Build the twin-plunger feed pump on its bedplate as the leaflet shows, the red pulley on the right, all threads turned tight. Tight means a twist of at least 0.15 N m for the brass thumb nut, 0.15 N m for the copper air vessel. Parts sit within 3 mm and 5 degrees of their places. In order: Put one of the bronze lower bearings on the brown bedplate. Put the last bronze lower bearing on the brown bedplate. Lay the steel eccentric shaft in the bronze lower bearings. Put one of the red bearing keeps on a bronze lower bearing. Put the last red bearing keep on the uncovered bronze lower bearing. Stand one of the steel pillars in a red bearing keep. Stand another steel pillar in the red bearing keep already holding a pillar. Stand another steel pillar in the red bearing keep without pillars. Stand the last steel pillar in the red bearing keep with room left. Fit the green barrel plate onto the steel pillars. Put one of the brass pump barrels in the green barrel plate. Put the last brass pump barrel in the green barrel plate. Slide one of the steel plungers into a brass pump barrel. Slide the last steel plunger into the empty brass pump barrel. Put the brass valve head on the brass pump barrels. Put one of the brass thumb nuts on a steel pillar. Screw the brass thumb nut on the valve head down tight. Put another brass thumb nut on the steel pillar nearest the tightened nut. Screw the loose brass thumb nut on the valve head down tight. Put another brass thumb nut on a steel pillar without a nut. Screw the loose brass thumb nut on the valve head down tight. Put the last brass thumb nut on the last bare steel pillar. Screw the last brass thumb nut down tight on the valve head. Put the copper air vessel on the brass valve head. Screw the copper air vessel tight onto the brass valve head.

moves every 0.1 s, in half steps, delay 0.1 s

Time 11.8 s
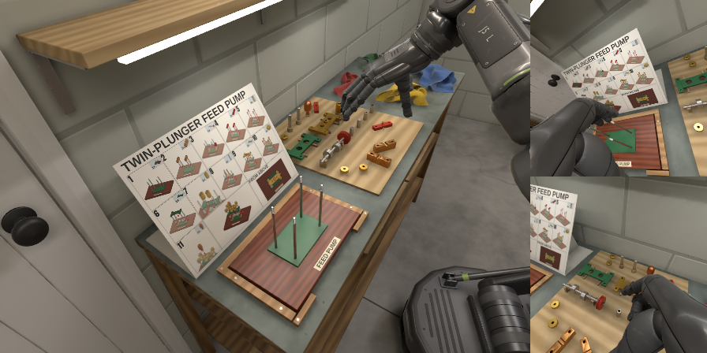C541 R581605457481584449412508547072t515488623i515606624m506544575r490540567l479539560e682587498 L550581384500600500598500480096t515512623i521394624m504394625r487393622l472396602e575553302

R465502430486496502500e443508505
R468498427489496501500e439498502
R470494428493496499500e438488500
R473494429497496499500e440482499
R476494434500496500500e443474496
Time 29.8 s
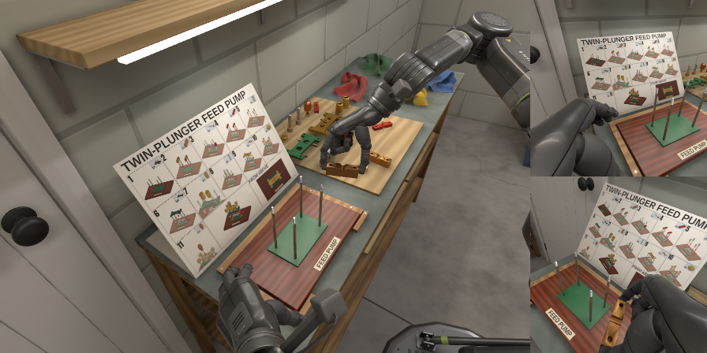C541 R531610374487590459405501532043t515508625i515587626m507545562r490542556l478542551e617563438 L494615307529579554573518434096t515512623i521394624m504394625r487393622l472396602e539598200

R415468421500528500500
R413468423500526500500
R415470424500526503500e390448415
R416474426500526503500e400452408
R432486438500522503500
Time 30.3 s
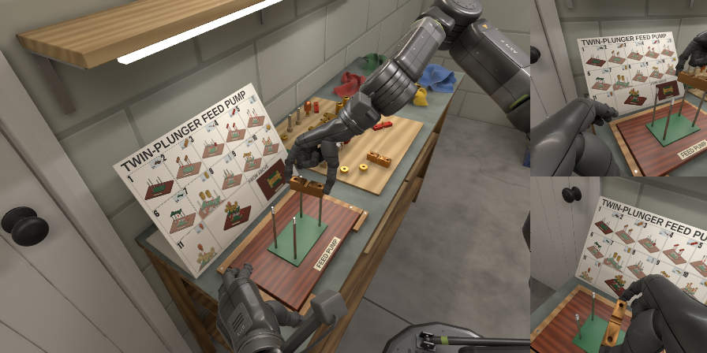C541 R509603356479590463414501552043t515508625i515587626m507545562r490542556l478542551e588549420 L494615307529579554573518434096t515512623i521394624m504394625r487393622l472396602e539599200

R453506457499514501500
R478520480
R494516495500502500500
hold
hold
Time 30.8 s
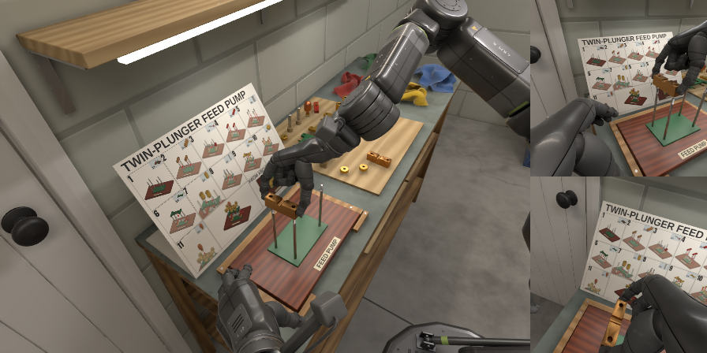C541 R500605348475590465419501559043t515508625i515587626m507545562r490542556l478542551e580548412 L494615307529579554573518434096t515512623i521394624m504394625r487393622l472396602e539598200

hold
hold
R503496503
R503496506
R505496507
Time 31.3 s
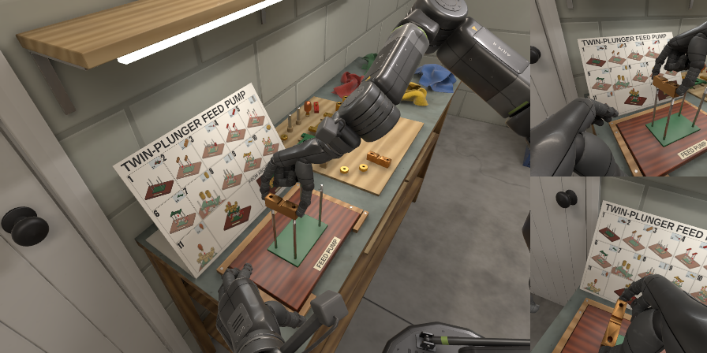C541 R501605348475590465419501559043t515508625i515587626m507545562r490542556l478542551e580548412 L494615307529579554573518434096t515512623i521394624m504394625r487393622l472396602e539598200

hold
hold
hold
R501502501501502499500
R501510501
R503514500
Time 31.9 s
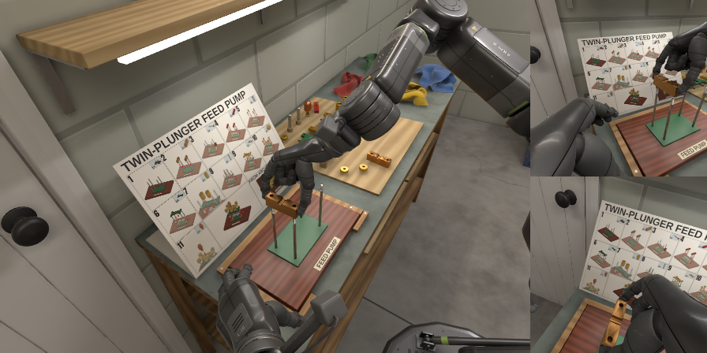C541 R501606349476591466420501559043t515508625i515587626m507545562r490542556l478542551e580549412 L494615307529579554573518434096t515512623i521394624m504394625r487393622l472396602e539598200

R504514501501500499500
R504514501
R503516503
R501516501
R501514501
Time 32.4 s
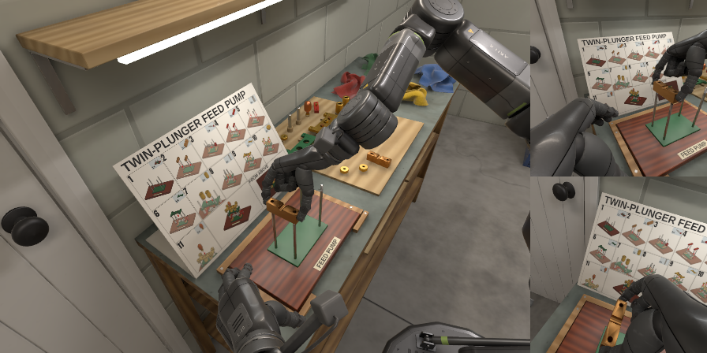C541 R501610349476591467420501560043t515508625i515587626m507545562r490542556l478542551e578551412 L494615307529579554573518434096t515512623i521394624m504394625r487393622l472396602e539598200

R504508501
R504502501
hold
R501498501
hold
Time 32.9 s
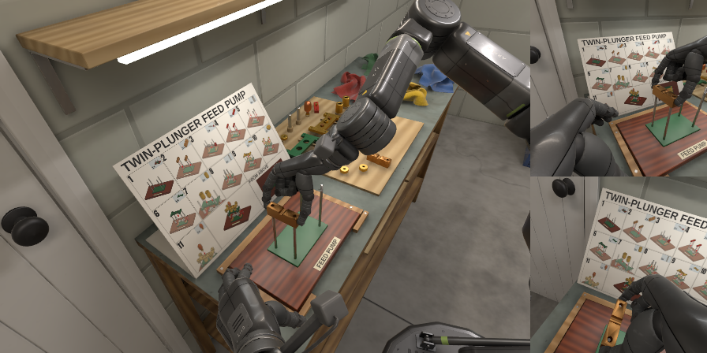C541 R501612349476591467420501560043t515508625i515587626m507545562r490542556l478542551e578551413 L494615307529579554573518434096t515512623i521394624m504394625r487393622l472396602e539598200

R503506503
R503528503e491510498
R503548503e487518499
R503556500e483524498
R504558501e483530501
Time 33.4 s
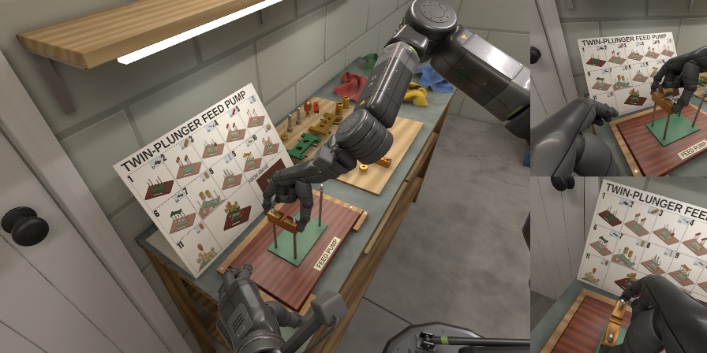C541 R501619349476591467420501560043t515508625i515587626m507545562r490542556l478542551e577553412 L494615307529579554573518434096t515512623i521394624m504394625r487393622l472396602e539598200

R504558501e482532499
R503558503e483532501
R501556501e482534499
R501556501e483534498
R501550501e483534495
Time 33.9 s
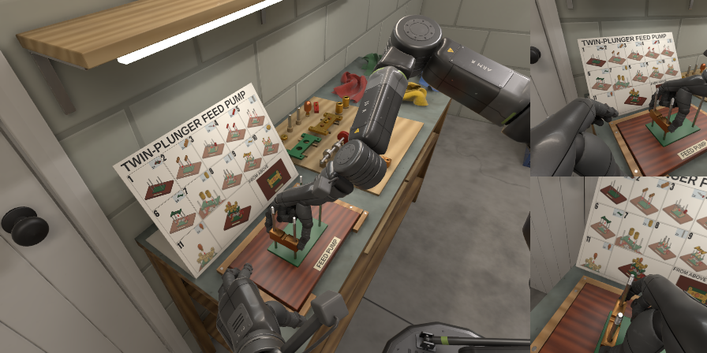C541 R501634349477591467420501559043t515508625i515587626m507545562r490542556l478542551e572560412 L494615307529579554573518434096t515512623i521394624m504394625r487393622l472396602e539598200

R503538503e489526498
R504526501e491518498
R504514501
hold
R501498501
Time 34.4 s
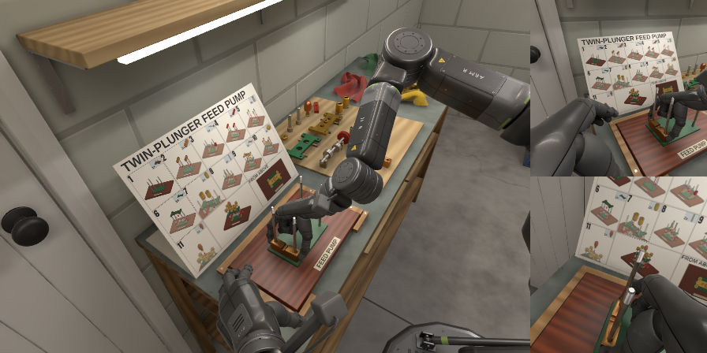C541 R501642348476591467420501560043t515508625i515587626m507545562r490542556l478542551e570566412 L494615307529579554573518434096t515512623i521394624m504394625r487393622l472396602e539599200

hold
hold
Rt503517499r500501500l500500499
hold
hold
R501498501
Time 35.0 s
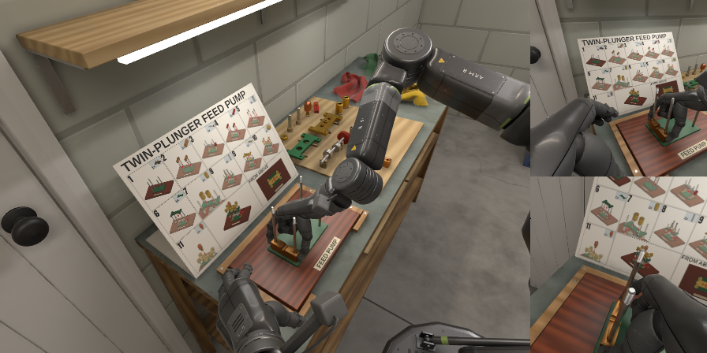C541 R501642349476591467420501560044t516507625i515587626m507545562r490543556l478542551e570566412 L494615307529579554573518434096t515512623i521394624m504394625r487393622l472396602e539599200

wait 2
R503500500t500509500i500492500
Rt500501500i500500501
Rt500499500i500501500
Rt500498500i500501500
R501498501t500498500i500501500
Rt500497500i500502500
Rt500494500i500505500m500499504r500498503l501499503
Rm500498507r500497504l500499503
Rt499496500m500499508r500498507l501498506
Rm499500507l500499503
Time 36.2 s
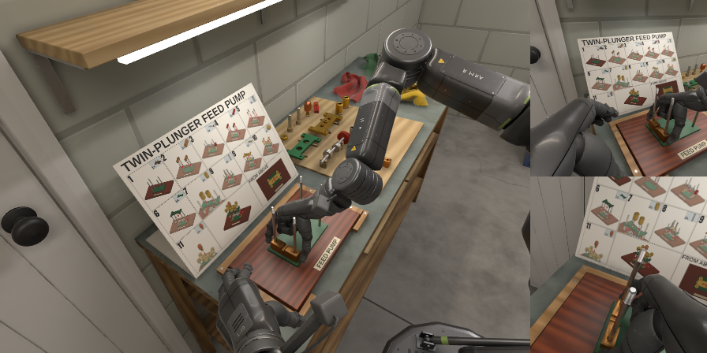C541 R501642348476591467420501560053t516501625i515594626m507544566r490541559l478541553e570566412 L494615307529579554573518434096t515512623i521394624m504394625r487393622l472396602e539599200

R501492501m499500505r500500504
R501480501t500499500l500500502
R501458501r500500502
R503432500r500500502e517460502 Le500500500
R503406500l501500502e526446502
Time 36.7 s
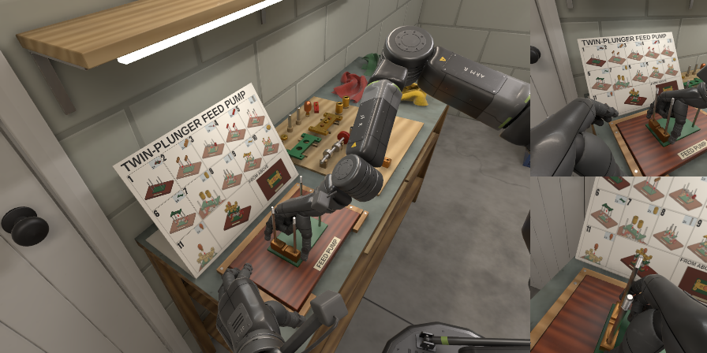C541 R501639348476591467420501560056t515498625i515595626m506543574r490540565l478539557e570565412 L494615307529579554573518434096t515512623i521394624m504394625r487393622l472396602e539599200

R503386500e531436499
R504378504e537438501
R507374510e543442507
R524406530e552460523
R548454563500502500500
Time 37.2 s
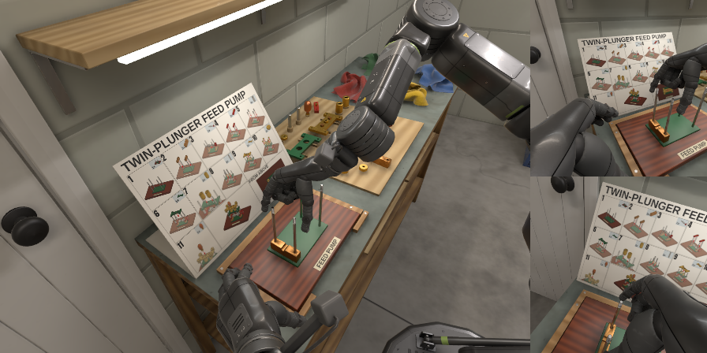C541 R501610349476591467420501560056t515498625i515595626m506543574r490540566l479539559e581549414 L494615306529579554573518434096t515512623i521394624m504394625r487393622l472396602e539598200

R567498589499504501500
R576514603499504501500
R576518603500504500500e601536576
R576520600500504500500e608538566
R575518596500504500500
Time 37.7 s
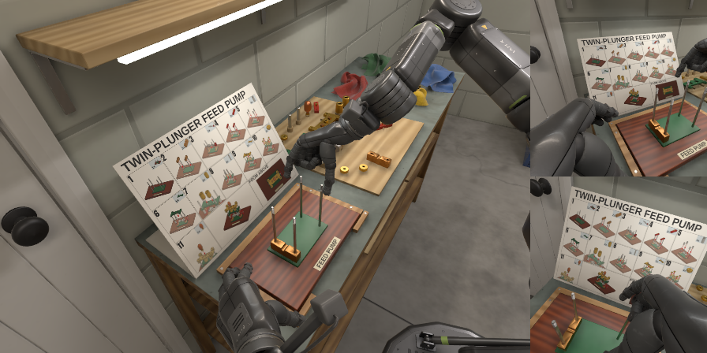C541 R515609369475591467421501562056t515498625i515595626m506543574r490540566l479539559e598554429 L494615307529579554573518434096t515512623i521394624m504394625r487393622l472396602e539598200

R576520597500504500500
R576518597500504500500
R579520597500506500500
R582520594500506500500
R583520593500506500500
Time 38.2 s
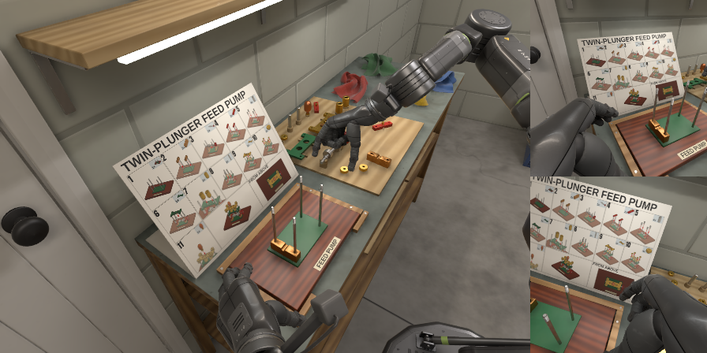C541 R535615394473590467424500565056t515498625i515595626m506543574r490540566l479539559e634574442 L494615307529579554573518434096t515512623i521394624m504394625r487393622l472396602e539598200

R586520590
R589518587500504500500e626620472
R593518582e616624457
R598520574500504500500
R599524567
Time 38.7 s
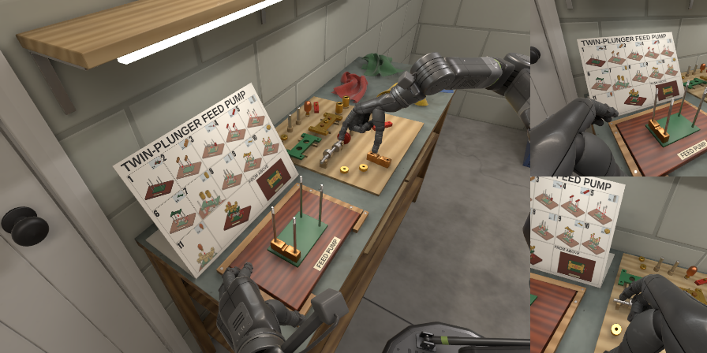C541 R554619413471590468426500567056t515498625i515595626m506543574r490540566l479539559e659597438 L494615307529579554573518434096t515512623i521394624m504394625r487393622l472396602e539598200

R600530560501504499500
R588540549501504499500e575576422
R569552537
R542558522500502500500
R520556513e528524461
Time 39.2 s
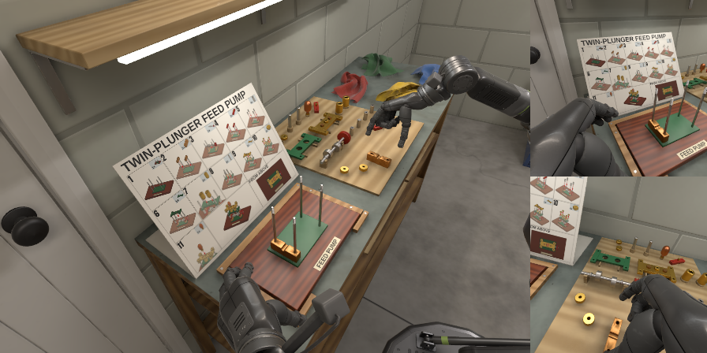C541 R576628427470590469428500569056t515498625i515595626m506543574r490540566l479539559e679619420 L494615307529579554573518434096t515512623i521394624m504394625r487393622l472396602e539599200

R507542504
R501522501
hold
hold
hold
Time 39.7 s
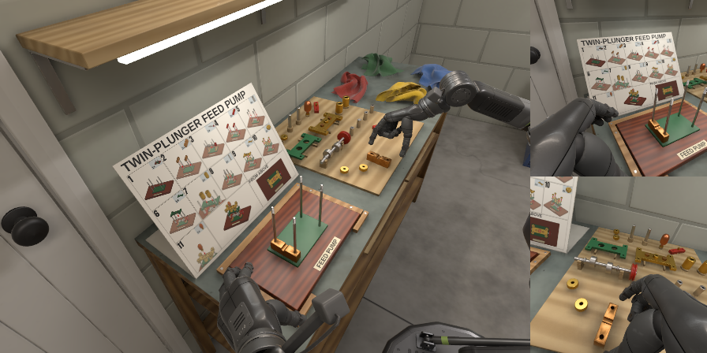C541 R578637429470590469428500570056t515498625i515595626m506543574r490540566l479539559e683622414 L494615307529579554573518434096t515512623i521394624m504394625r487393622l472396602e539598200

hold
hold
R497496497
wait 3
R489510498
R477520495
R477528495
